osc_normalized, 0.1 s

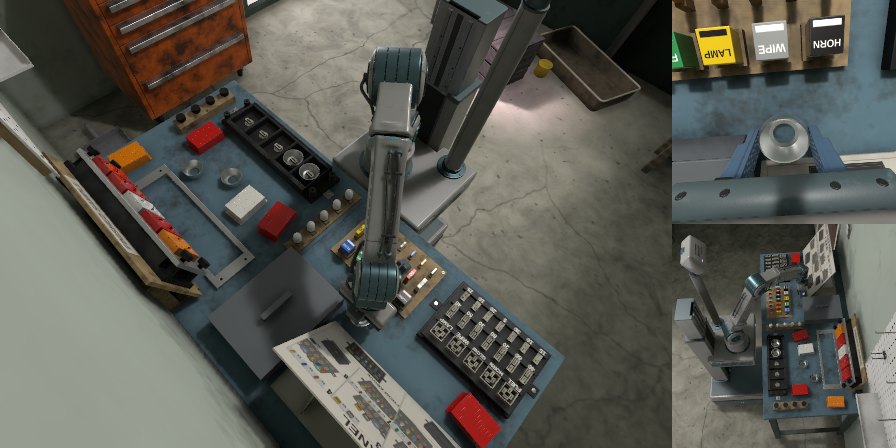R 488 286 35, 0 0 -100, -1 100 0, 53. Base. Camera 713 377 873, -36 -30 -88, -71 70 5

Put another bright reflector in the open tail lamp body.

[-0.009, -0.017, 0.154, 0.000, 0.000, 0.027, 0.18, 0.000, 0.000, 0.000]
